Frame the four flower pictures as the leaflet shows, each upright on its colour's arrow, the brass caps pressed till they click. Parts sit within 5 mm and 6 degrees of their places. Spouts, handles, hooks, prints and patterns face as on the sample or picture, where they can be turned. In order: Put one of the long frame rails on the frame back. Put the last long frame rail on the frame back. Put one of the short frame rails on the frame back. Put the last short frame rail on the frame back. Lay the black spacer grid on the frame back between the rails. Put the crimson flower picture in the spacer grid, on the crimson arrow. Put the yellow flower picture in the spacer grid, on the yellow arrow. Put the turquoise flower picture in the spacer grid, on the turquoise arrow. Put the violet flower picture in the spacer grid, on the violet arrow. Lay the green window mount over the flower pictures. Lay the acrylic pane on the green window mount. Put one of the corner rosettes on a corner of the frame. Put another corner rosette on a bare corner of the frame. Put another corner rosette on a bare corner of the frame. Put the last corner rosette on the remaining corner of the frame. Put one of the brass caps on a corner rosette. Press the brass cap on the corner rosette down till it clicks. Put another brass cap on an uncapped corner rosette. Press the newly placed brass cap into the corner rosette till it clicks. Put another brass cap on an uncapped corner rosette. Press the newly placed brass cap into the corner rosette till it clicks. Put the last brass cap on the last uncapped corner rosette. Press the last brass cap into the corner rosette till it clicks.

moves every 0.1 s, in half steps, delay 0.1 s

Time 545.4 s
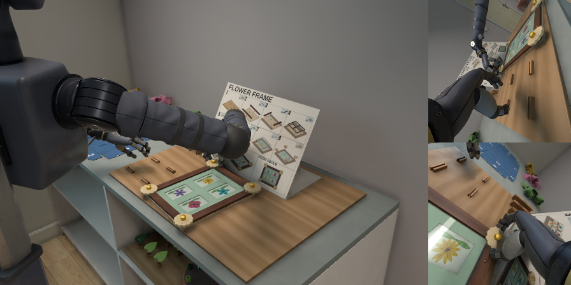C526 R493668566500600501438500578052t514512624i524580625m507579625r491540558l479540553e508602472 L424660572550582528416538539048t515485624i523422625m506421625r490460566l479461560e309594567

R500502500500506500500r499501499l500501499
hold
hold
Rt501509499i500495500m500495499r500501500 Lt500504500i500495500m500496500
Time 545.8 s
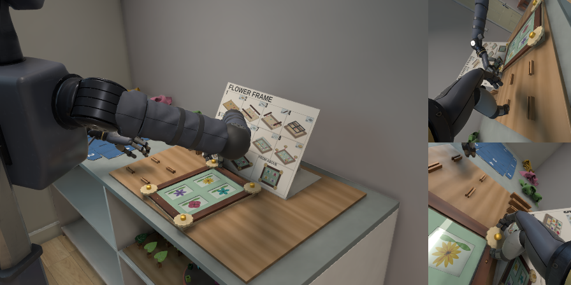C526 R493668566501600500441500581052t514512624i524580625m507579625r490541557l479541551e508602472 L424660572550582528416538539049t515485624i523422625m506421625r490460566l479461560e309594567

Rt501503500i500498500m500498500 Lt500512500i500487500m500488500
Rt500499500i500501500m500501500r500499500 Lt500520500i500480500m500480500
Rt500498500i500502500m500502500r500499500 Lt501520500i500478499m500477500
Rt500497500i500503500m500503500 Lt500515498
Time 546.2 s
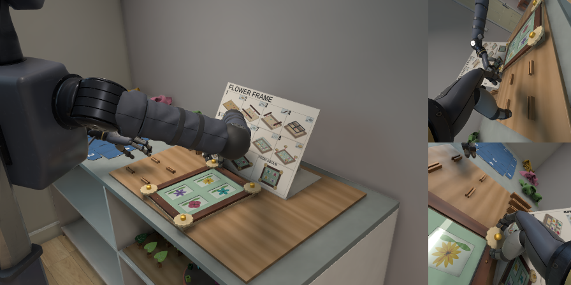C526 R493668566501600500441500581056t514510624i524582625m507581625r490541557l479541551e508602472 L424660572550582528416538539095t515507624i524397625m507397626r490460566l479461560e309594567

R500500500t500496500i500504500m500504500
Rt500494500i500505500m500506500r500500503l500500503
Rt501494500r500499504l500499503
Rt501495500r500501505l500498506
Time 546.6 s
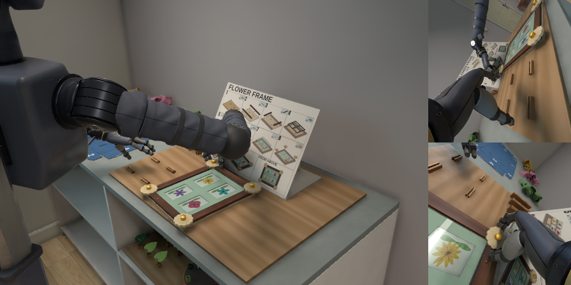C526 R493668566500600500441500581066t514505624i524587625m507587625r490540559l478540554e508602472 L424661572550582528416538539096t515512623i524394624m507393625r490460566l479461560e309594567

Rt501497500r500500505
Rt501499500r500500504l501500504
Rt500502500r500499503l501500502
Rt500503500r500500502
